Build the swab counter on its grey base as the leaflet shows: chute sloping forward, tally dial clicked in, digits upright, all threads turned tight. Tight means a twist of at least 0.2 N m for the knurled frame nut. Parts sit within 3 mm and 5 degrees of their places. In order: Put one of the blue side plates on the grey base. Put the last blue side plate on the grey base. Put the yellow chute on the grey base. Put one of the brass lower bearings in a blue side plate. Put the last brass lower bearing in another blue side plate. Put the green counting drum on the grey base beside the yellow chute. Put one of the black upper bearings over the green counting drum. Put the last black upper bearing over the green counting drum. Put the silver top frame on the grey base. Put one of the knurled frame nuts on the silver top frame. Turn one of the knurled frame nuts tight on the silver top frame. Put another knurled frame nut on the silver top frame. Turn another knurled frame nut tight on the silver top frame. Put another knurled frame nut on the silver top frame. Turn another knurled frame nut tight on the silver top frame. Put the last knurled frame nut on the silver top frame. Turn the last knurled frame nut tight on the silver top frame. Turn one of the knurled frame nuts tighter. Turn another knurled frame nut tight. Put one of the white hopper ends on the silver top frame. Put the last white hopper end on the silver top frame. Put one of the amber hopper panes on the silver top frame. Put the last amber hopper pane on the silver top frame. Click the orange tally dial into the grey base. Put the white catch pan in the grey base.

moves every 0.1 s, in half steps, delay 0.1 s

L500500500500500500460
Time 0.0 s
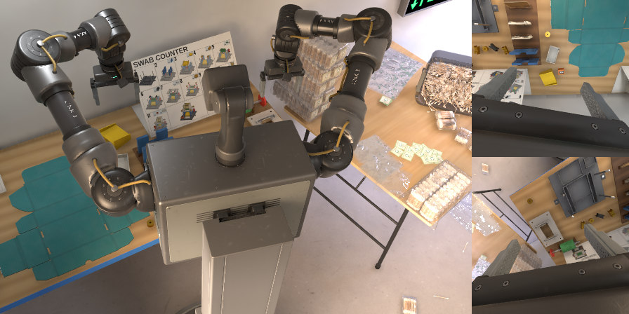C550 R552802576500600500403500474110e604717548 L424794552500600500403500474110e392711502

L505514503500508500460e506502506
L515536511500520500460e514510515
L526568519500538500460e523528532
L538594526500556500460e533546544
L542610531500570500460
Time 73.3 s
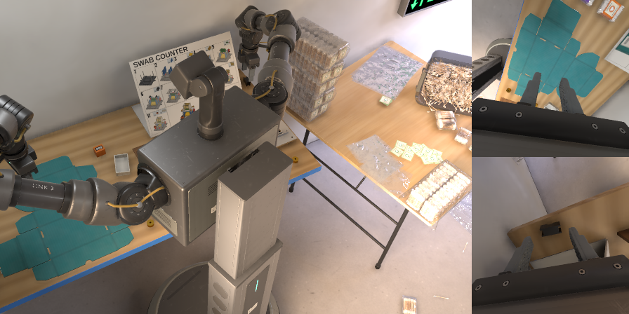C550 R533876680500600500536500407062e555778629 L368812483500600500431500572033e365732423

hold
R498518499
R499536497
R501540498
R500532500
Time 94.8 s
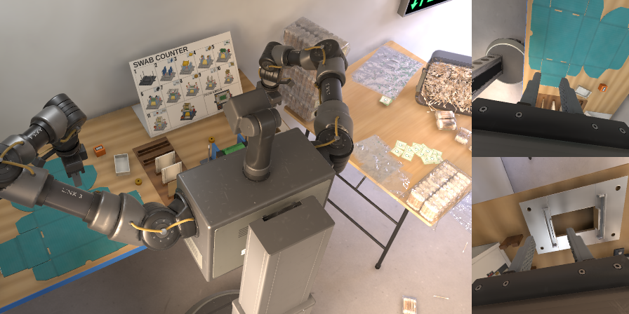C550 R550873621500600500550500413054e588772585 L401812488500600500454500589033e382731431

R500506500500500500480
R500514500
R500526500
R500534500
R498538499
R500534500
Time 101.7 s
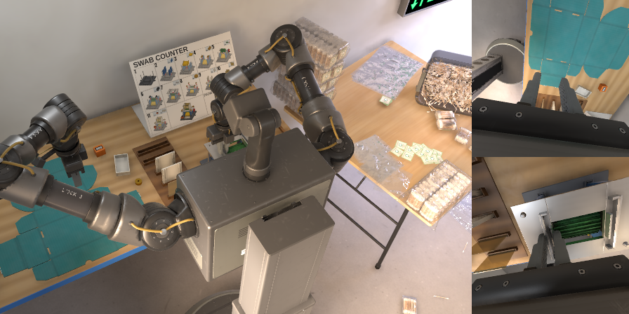C550 R507858558500600500587500549012e554756580 L401812488500600500454500589033e382732431

R501500498502500497500
R501502498
R501504498
R500504500
R500506500
R500504500
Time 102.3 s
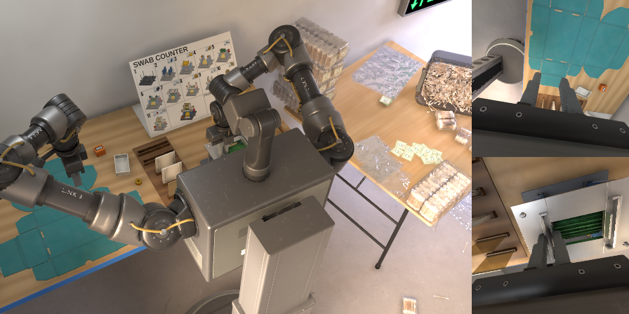C550 R507859558501600500587499549012e553757579 L401812488500600500454500589033e382732431

R500500500501500498500
hold
hold
R501502498500500500533
hold
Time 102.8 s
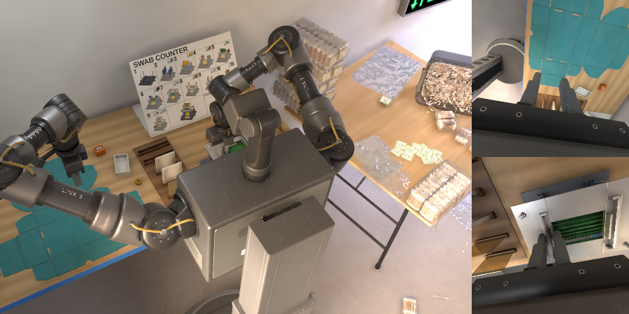C550 R507860558502600501587498549012e553757579 L401812488500600500454500589033e382732431

R500500500
R500500500
hold
hold
hold
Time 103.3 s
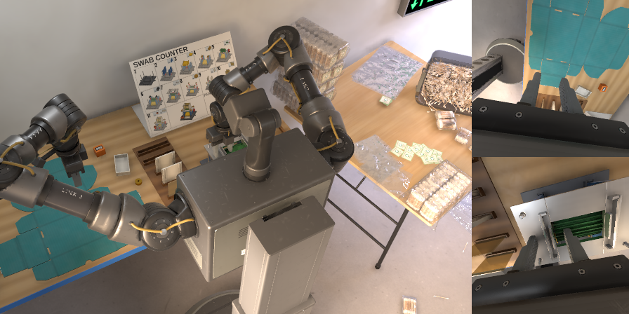C550 R507860558501600501587498549045e553757579 L401812488500600500454500589033e382732431

hold
R503488502
R509468505e513470498
R528456516500502500500e537458500
R558460531500506500500
R590474544500510500500
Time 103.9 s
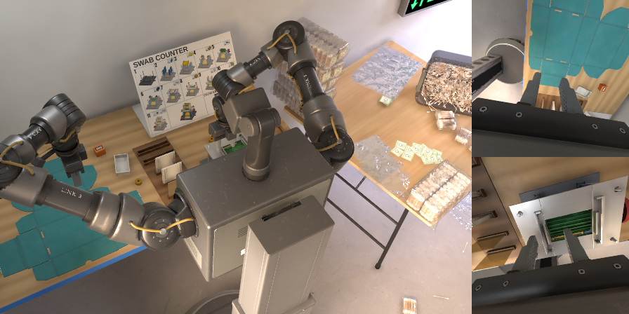C550 R513853561502600501588498548045e560751580 L400813488500600500454500589033e382732431

R614488554499514502500
R627498552499514502500
R631500545500514500500
R633508534500512500500e648526490
R631520524500512500500e644540481
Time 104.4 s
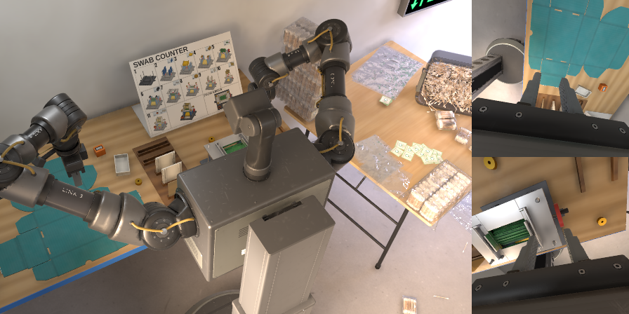C550 R543852572500600500593500538045e595753581 L401812488500600500454500589033e382732431

R626544514500512500500
R616572506500512500500e617574472
R598588501500510500500e596582472
R585592496e581580470
R566578494e561566473
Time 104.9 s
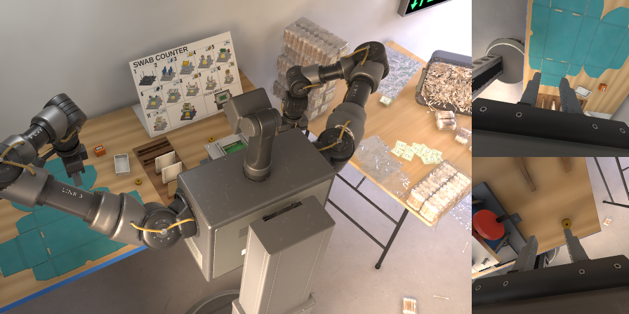C550 R570869574500600500595500530045e623770574 L401812488500600500454500589033e382732431

R545560493
R525538496502502501500
hold
R503504499
hold
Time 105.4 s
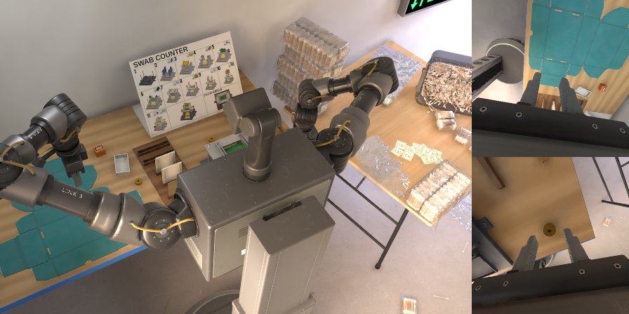C550 R577877573500600500596500529045e629776571 L401812488500600500454500589033e382731431

hold
hold
hold
R497500501
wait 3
R500520500500502500500
R500540500498506499500
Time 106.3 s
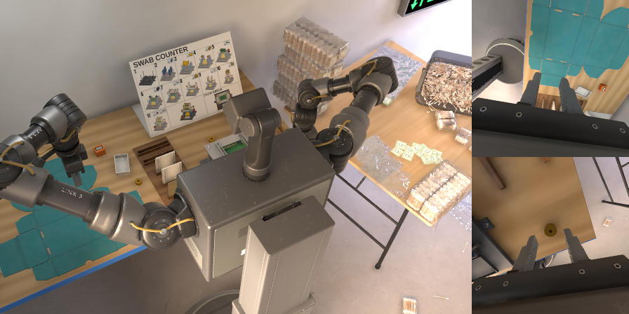C550 R576878573500600500596500529045e628777572 L401812488500600500454500589033e382731431

R500546500
R500536500
R500520500
R501508498
hold
